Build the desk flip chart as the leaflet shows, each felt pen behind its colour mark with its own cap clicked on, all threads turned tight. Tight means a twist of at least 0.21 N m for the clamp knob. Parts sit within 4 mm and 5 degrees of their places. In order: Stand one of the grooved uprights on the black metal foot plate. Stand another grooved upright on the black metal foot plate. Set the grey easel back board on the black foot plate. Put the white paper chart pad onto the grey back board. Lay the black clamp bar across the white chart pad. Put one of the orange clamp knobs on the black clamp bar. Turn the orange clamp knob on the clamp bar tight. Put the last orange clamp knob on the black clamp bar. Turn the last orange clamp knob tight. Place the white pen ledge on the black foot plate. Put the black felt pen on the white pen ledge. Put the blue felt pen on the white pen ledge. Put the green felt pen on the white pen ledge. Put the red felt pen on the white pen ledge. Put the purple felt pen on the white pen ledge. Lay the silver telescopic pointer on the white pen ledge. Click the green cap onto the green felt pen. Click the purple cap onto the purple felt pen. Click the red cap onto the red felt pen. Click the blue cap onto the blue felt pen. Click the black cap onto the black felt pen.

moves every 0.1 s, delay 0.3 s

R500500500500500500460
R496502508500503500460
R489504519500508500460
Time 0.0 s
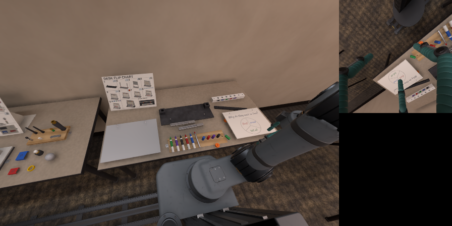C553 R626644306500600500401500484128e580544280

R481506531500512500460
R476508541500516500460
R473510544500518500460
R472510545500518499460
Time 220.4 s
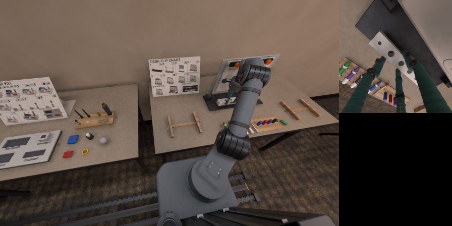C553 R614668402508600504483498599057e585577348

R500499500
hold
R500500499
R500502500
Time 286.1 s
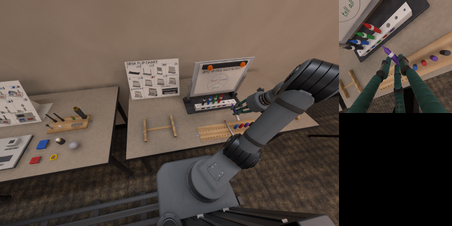C553 R606653368476588542594510533026e591551306

R500496521518495508500
R500497521517495508500
R500498521517496508500
R500500521518496508500
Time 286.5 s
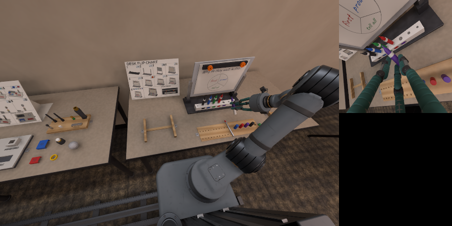C553 R606651377463571560590511542026e602558307

R499501521518496508500
R499502521517495508500
R499504520517495508500
R500506520517496508500
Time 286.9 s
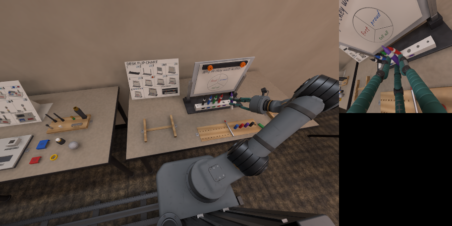C553 R606650387451549572585509551026e614570312

R500506520517496508500
R500507519516496508500
R500507515513497507500
R500506512510498505500
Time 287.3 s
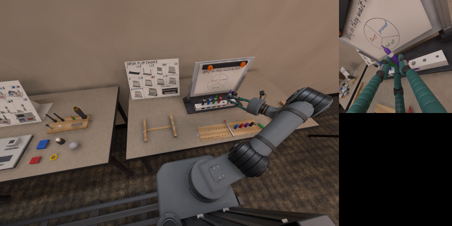C553 R605652396441523577580504560026e623589319

R499503506
R499501502502501501500
hold
hold
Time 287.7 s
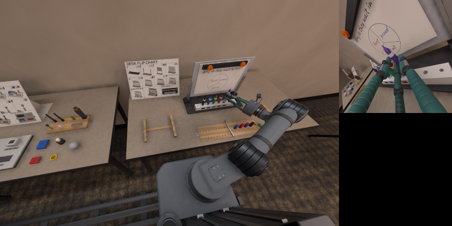C553 R605654402435504576576500565026e625605323

hold
hold
hold
R500504499
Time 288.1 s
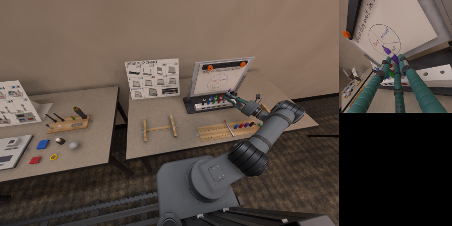C553 R605654402436503577577500564026e625605323

R501507499
R501508500
R501507500
R500506499
R500505499
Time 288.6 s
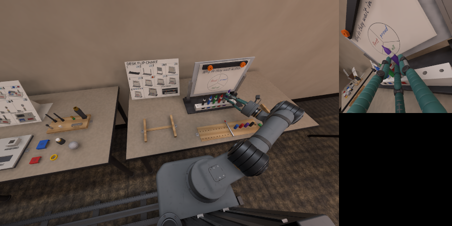C553 R606656402436503577577500564026e626607323

R501505500
R500505500
hold
hold
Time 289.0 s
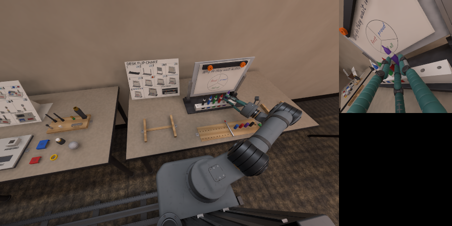C553 R606659402436503577577500564026e626609323

hold
R500505500
R500511500
R500513501
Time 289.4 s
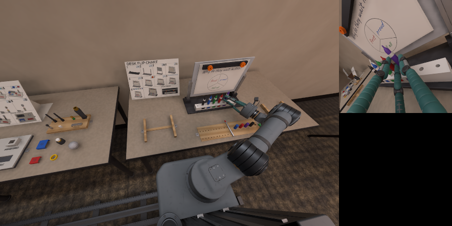C553 R606660402436503577577500564026e626610323

R500512501
R500507500
hold
hold
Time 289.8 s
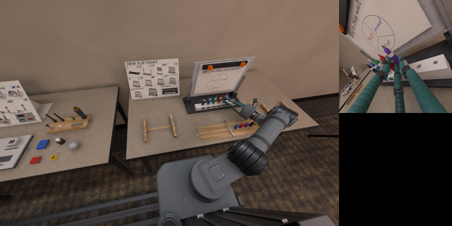C553 R606664402436503577577500564026e626614324

R500500500
R500500500500500500511
hold
R500500500
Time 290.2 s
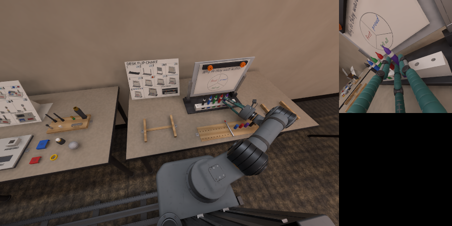C553 R606665402436503577577500564026e626615324

hold
hold
hold
R507486491
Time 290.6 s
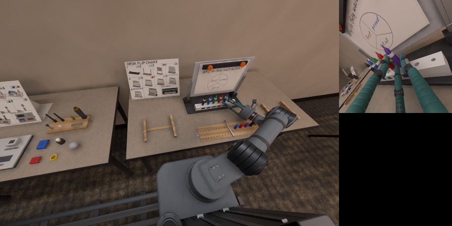C553 R606665402436503577577500564037e626615324

R515472483499500500496
R517471480
R512478483498500499500
R506489487495501498500
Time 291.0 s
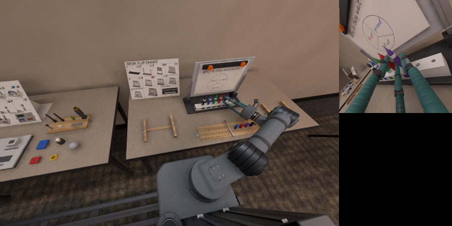C553 R609660398436504577577500564035e628609320

R501497490492502497500
R498503490489503495500
R496507489486504494500
R494508488484504493500
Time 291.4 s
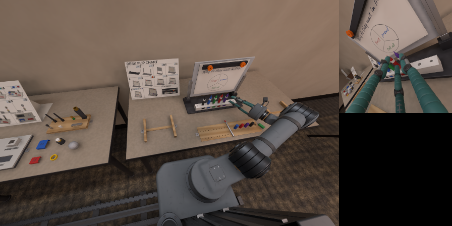C553 R612654392439511578579503562033e629598315

R494508487483504493500e483463491
R495508487483504493500
R496507486483505493500
R494507488483505492500
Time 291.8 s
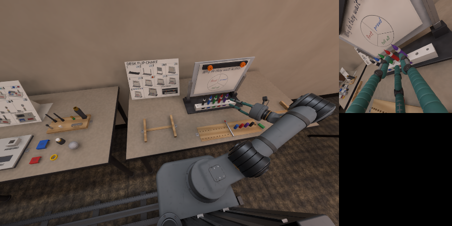C553 R610657387445532577583507556033e625586313

R494508488483504492500
R495508487483504493500
R496507487483505493500
R495507487483505493500
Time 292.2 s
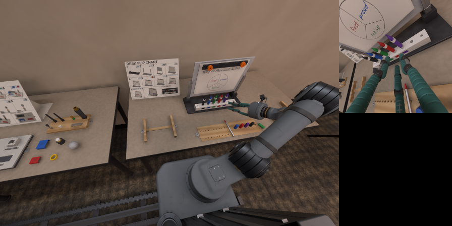C553 R608660381457559569589511545033e613568310

R494508487483504493500
R494508486483504492500
R495507487483505492500
R495507487483505493500
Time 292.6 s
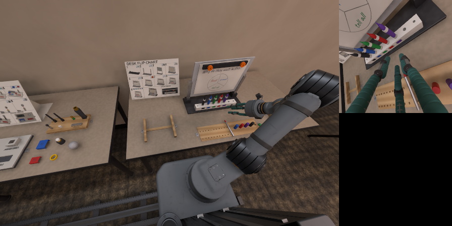C553 R605664375469578554593512535033e602559311

R495507486482505493500
R495507486482505493500
R494507486483505493500
R494507486483504492500
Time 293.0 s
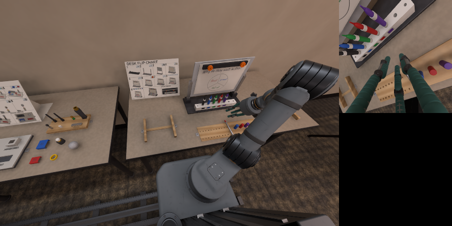C553 R603667369482592534597510524033e590554315

R495507486483504492500
R496506488484504494500
R497504490487504495500
R498503494492502497500
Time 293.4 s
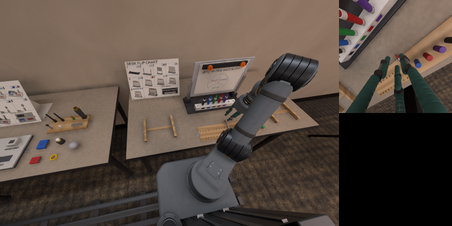C553 R601669363494599512599504515033e581553322

hold
hold
hold
hold
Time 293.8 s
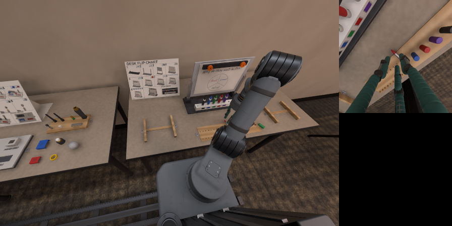C553 R600671360499600500599501511033e578554326

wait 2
R500511499
R500522499501500499500
R500526500
R500522500
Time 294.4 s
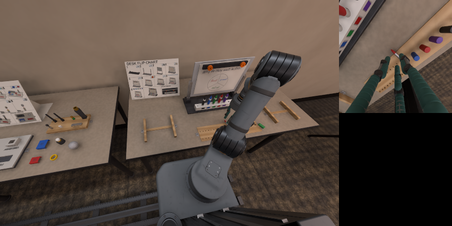C553 R600671360499600500599501512033e578554327

R500514499500500500500
R501505500
hold
R500501500500500500467
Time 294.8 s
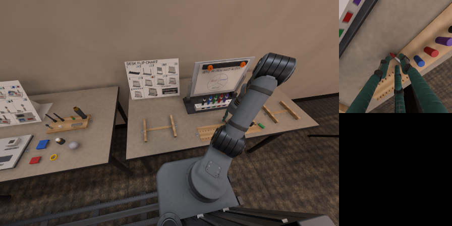C553 R600682360500600500599500512033e582559333

R500500500
hold
hold
hold
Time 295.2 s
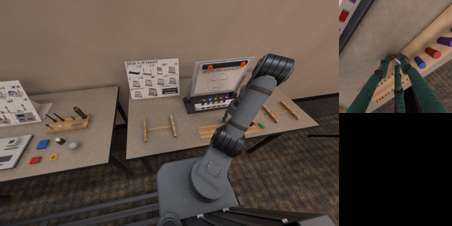C553 R600682360500600500599500512032e582559333

hold
hold
hold
hold
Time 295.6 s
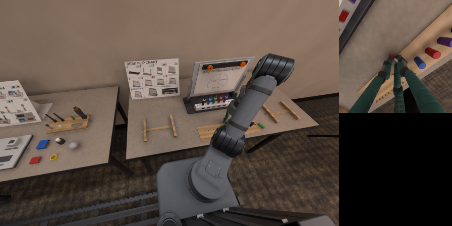C553 R600682360500600500599500512018e582559333

hold
R500495500
R500488500
R500477500
R500467500
